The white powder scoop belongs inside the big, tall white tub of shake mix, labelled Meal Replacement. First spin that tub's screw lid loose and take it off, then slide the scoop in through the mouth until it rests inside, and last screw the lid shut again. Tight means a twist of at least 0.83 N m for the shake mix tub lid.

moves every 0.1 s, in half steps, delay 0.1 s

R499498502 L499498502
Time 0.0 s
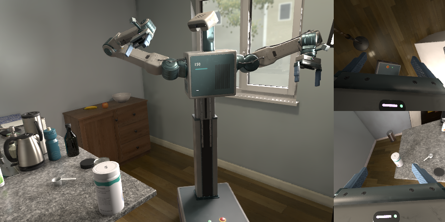C516 R462511547476550417418536545110e412507652 L665563540483590460406473479110e720515640

R498498492499498497500 L495506501498504499500
R498496476498494492500 L487520499494508499500
R496494449496486484500 L473540495487516499500
R495492420496482476500 L459558487480524497500e531666465
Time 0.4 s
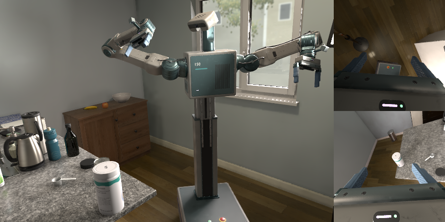C516 R462511545478550416418538544110e410508650 L664564540482589459405473482110e720516639

R491494399496478467500 L445564476473528498500e522650464
R489500388500478462500e457632331 L439560470469530497500e509640466
R489506391502478459500e471642328 L436550466465528500500e495678457
R489510395503480460500e489588391 L434536462462526500500
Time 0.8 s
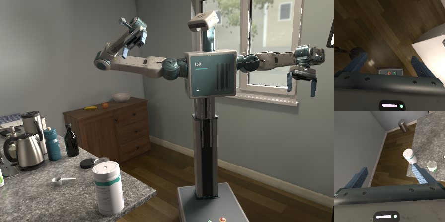C516 R461510528498551414422553533110e402526628 L655575536476583450404473501110e724540634

R490514400503482460500e499566420 L435528456461522502500
R491518403506482459500e502546447 L438524448460522501500
R492524406505482456500e507578423 L439524439460522501500
R489532402508482456500e517594407 L439524423458522500500
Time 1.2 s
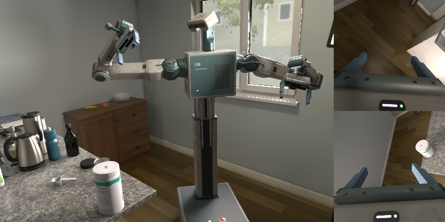C516 R459513511520552417433569527110e400540611 L645580528468570436405475520110e719576625

R489540399506482455500e525606401 L441528413461520499500
R489544399506484455500e528598412 L443532405463520499500
R490546405505484454500 L447538407469520497500
R493544411502486454500 L449540411473522495500
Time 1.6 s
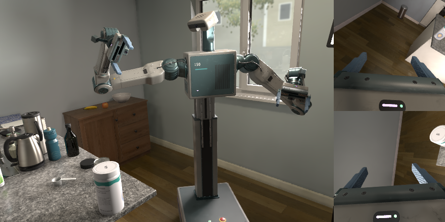C516 R457520494541547422451583524110e403555596 L635585513459555427409481537110e698611613

R493546416500486453500 L451544414475522494500
R490548417499490452500 L451546414478522494500
R488550416497492451500 L450550413478522494500
R485552416494496452500 L445550413480522495500
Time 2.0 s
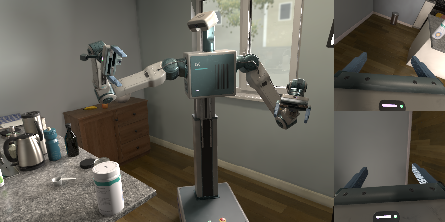C516 R456528480558534426473594522110e408568587 L627593499452546426414490550110e673629603

R483552420491498453500 L443548416480522495500
R482552426489502453500 L441546420480522495500
R479550431488508455500 L440546421478522494500
R478548435485512456500 L437544422478520494500
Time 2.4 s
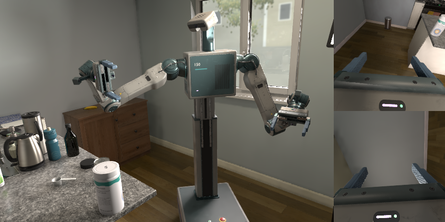C516 R453537466566513426499599517110e414579582 L617601484443540428421499561110e653635596

R475548441484516457500 L435542423477520495500
R475548445484520457500 L432540423477518495500
R475546452484524460500 L430538422476516497500
R477542458486526461500 L429536424474514496500
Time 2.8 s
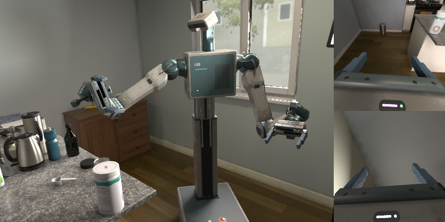C516 R448546455560491420525597508110e419589581 L606609471436532430429510569110e638636588

R479538466485530463500 L427534423474512496500
R480534471486532466500 L426534425475510494500
R483532478488534467500 L427532423475508494500
R484528483489534468500 L426530425475504494500
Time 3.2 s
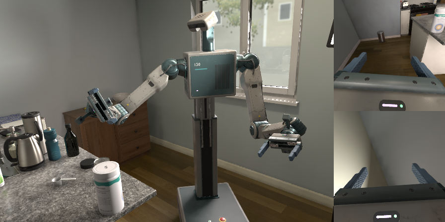C516 R444552449542473413545589494110e424598581 L594615458432524431434522572110e626634581

R487524490490534466500 L427528423475502494500
R490520497493536465500 L428528426476498493500
R492516502495536466500 L435526430479498492500
R493512508497534466500 L448520443484496492500
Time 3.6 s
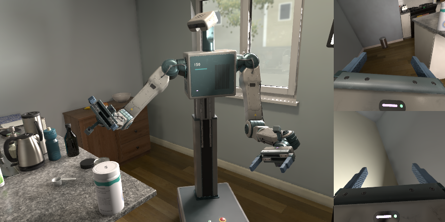C516 R442557447518463409558579480110e430606582 L581620444432517429436534569110e617629574

R494508510499534464500 L464514459487496494500
R494506513501532463500
R493508515505530461500
R494508517505528461500
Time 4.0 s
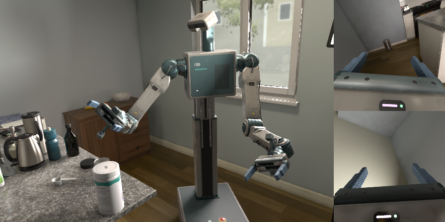C516 R440559448492462408568565467110e437613583 L575623438433514427436540566110e611625568

R493508519508526460500 L502496501
R492508516509526459500
R491510515512524458500
R492514514513522456500
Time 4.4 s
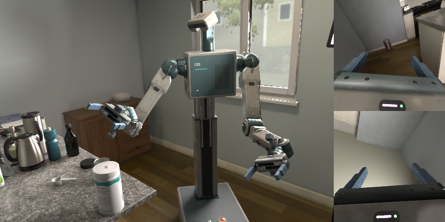C516 R439561450471470409576550459110e443617581 L575623437433514427436540565110e611625568

R493516512513518456500
R494518510514516457500
R495520509514516457500
R496522507517516457500
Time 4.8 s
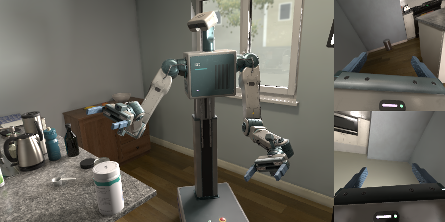C516 R437564452456486411582534454110e448619577 L575623437434514427436540565110e611625568

R497524505517514457500
R499524502520512456500
R500526500520510456500
R500526500520510456500
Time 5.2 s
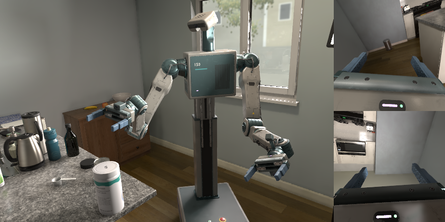C516 R436569452448507415585518450110e451618572 L575623437434514427436540565110e611625568

R502528501522510457500
R503526499522510457500
R505526499523508458500
R507524500523508458500
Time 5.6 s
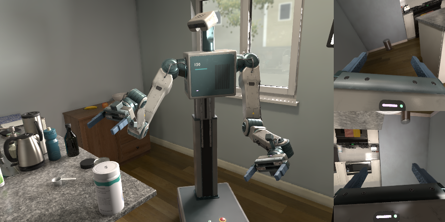C516 R436574452448530420584503446110e453615565 L575623437434514427436540565110e611625568

R507522500525508459500
R508520502525508459500
R507516504526508457500
R508514507526508457500
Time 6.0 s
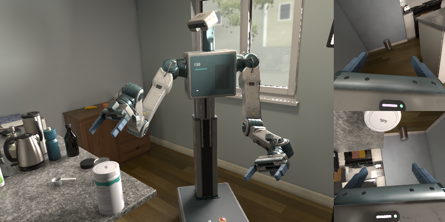C516 R437578451455553428581491442110e454610559 L575623437434514427436540565110e611625568

R506510509528508458500
R507506511527508460500
R509500512527508460500
R510496515526506462500
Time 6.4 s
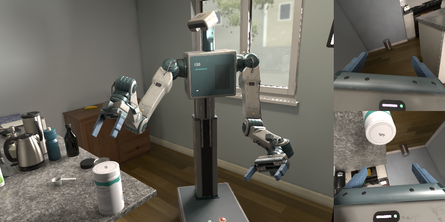C516 R438581452466572440575482436110e453603553 L575623437434514427436540565110e611625568

R507494516525506466500
R505494515521504473500
R504494512515504479500
hold
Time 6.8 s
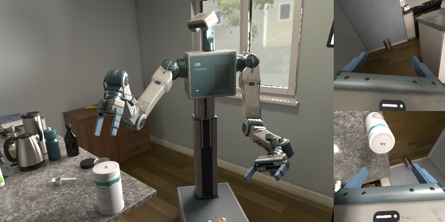C516 R439580454479585451569477431110e452596548 L575623437434514427436540565110e611625568

hold
hold
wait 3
R502494504 L502494504
R504492505 L504494505
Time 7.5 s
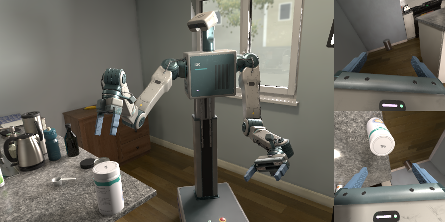C516 R439580455482587453567476430110e452594547 L575623437434514427436540565110e611625568

hold
R502494504
hold
hold
R502502501502504497500
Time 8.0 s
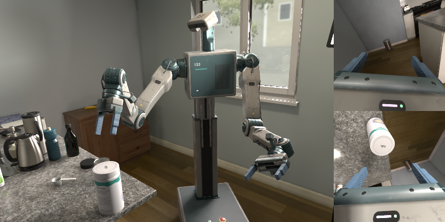C516 R439580455482587453567476430110e452594547 L576623438434514427436540565110e611625568

R502510501504512493500
R501520498508520486500
R499530497513530482500
R497540493519538476500
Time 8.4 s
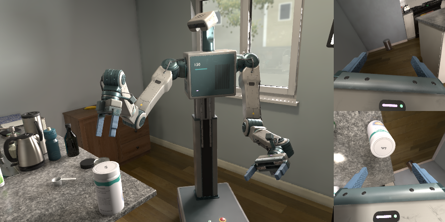C516 R439582454483589457561475425110e453593546 L575623438434514427436540565110e611625568

R497548493521544473500
R498552492524548472500
R497554493526550473500
R497556493529552475500
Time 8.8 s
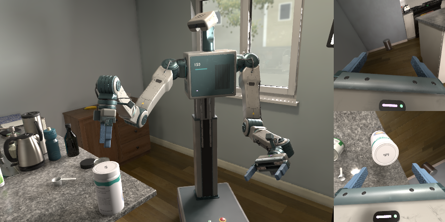C516 R438591453488595472537478410110e456590542 L576623438434514427436540565110e611625568

R498554492530550478500
R498550492528546482500
R499544495525540485500
R499534497521532489500
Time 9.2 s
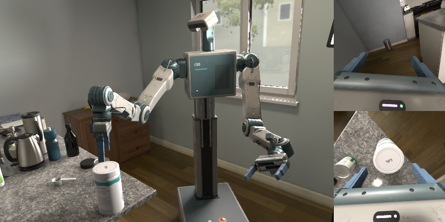C516 R437600451496600491508491401110e460584537 L575623438434514427436540565110e611625568

R500522500515524490500
R502510501508514495500
hold
hold
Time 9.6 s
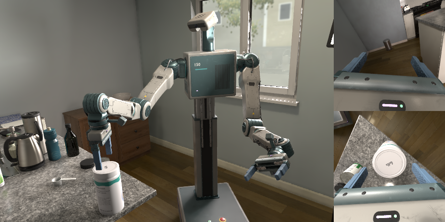C516 R437604450500600500494500400110e462578533 L575623438434514427436540565110e611625569

R502498504500500500500
hold
hold
R503506502
R503518502
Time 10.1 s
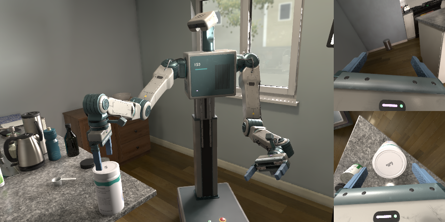C516 R437605450500600500494500400110e462578533 L575623438434514427436540565110e611625569

R505532503
R503542502
R502540504
R502532504
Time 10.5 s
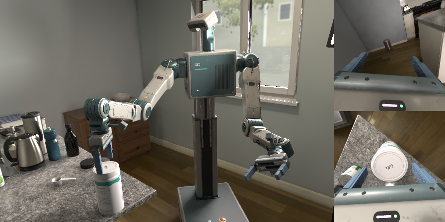C516 R437609450500600500494500400110e462580534 L576623438434514427436540565110e611625569

R502520504
hold
hold
hold
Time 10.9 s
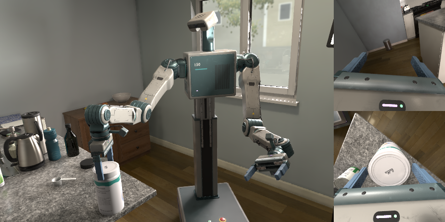C516 R437614450500600500494500400110e462582535 L575623438434514427436540565110e611625568

hold
R502496504500500500460
R502494504500500500460
R502494504500500500460
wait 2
R502496504500500500460
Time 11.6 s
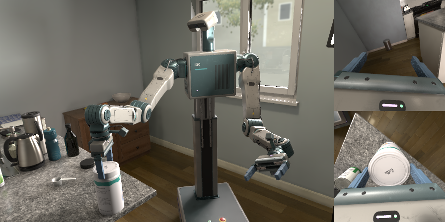C516 R437614450500600500494500400095e462582535 L575623438434514427436540565110e611625569

R502496504499500502490
R502496504499500502490
R502496504500500500490
R501496503500500500500
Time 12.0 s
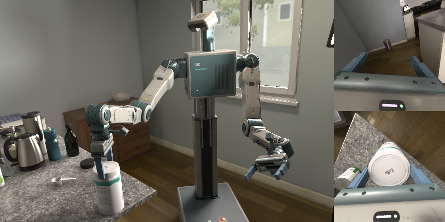C516 R437614450500600500494500400095e462582535 L576623438434514427436540565110e611625569

hold
hold
hold
R502496504 L501496503
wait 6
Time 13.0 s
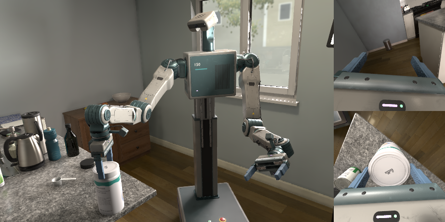C516 R437614450500600500494500400095e462582535 L575623438434514427436540565110e611625568

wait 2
R505480508493500503500
R510464511488502504500
R530446509484506504500
R558442505481514500500
R596452493483522494500
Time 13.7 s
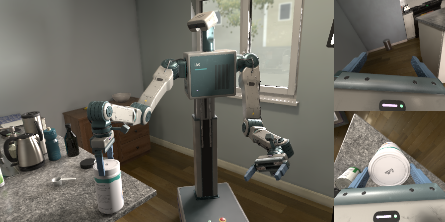C516 R438611451499600495493495400095e461586537 L575623437433514427436540566110e611625569

R627472484488530488500
R644488475492534483500
R649496474495536481500
R648496476495536481500
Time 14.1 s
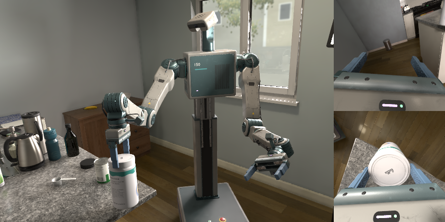C516 R456606448502599488478488403095e468590536 L575623438434514427436540565110e611625569

R650494477496536479500
R650494477496536479500
R650494477496536479500
R650494477499534478500
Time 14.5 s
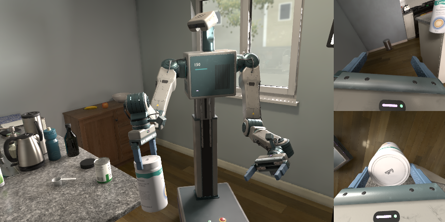C516 R480606444511598484457490410095e481593533 L575623438434514427436540565110e611625569

R650494477501534479500
R650496477502534478500
R650496477502534478500
R650494477505534477500
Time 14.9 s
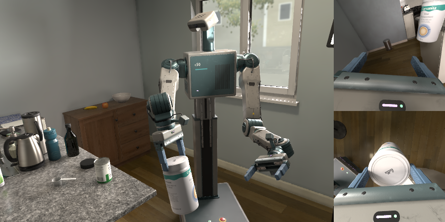C516 R504606439519597482439497421095e495593531 L575623438434514427436540565110e611625569

R650492477505534477500
R648494476506534478500
R648494476507534476500
R647494477507532476500
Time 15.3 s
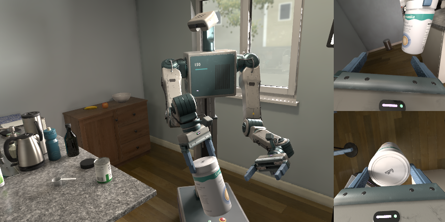C516 R529606435527594480425508434095e508589529 L576623438434514427436540565110e611625569

R646494483509530477500
R636490510505518484500
R622486539501506491500
R596484558496496495500
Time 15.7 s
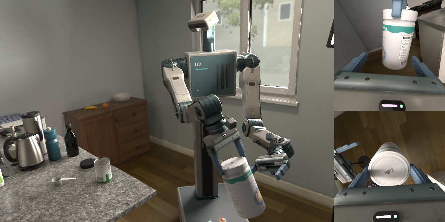C516 R553606431534592480417520449095e520583528 L576623437434514427436540565110e611625569

R572484563
R554486558497494498500
R543488552
R538490544
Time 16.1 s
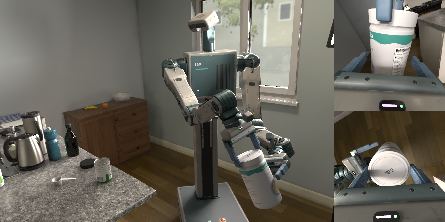C516 R567605440536591479418520447095e530590534 L576623438433514427436540565110e611625569

R533492539
R521492527
hold
R502494508
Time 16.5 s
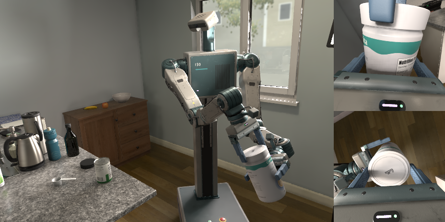C516 R573604446536591479418520446095e535594537 L576623438433514427436540565110e611625569

hold
hold
hold
hold
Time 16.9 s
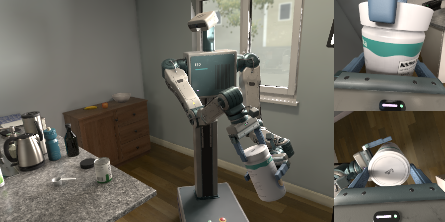C516 R573604447536591480418520446095e535594538 L576623438434514427436540565110e611625569

hold
R498494503
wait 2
R499494502 L500496504500500500460
L500496504500500500460
L501496503500500500460
L499496502
R498494503 L499496502500500500460
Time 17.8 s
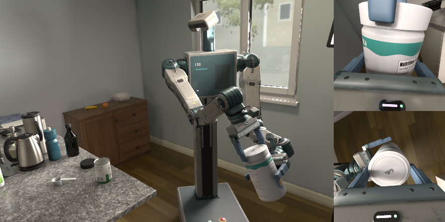C516 R573604447536591480418520446095e535594538 L576623438434514427436540566107e611625569

L499496502500500500490
L499496502500500500490
L501496503500500500490
hold
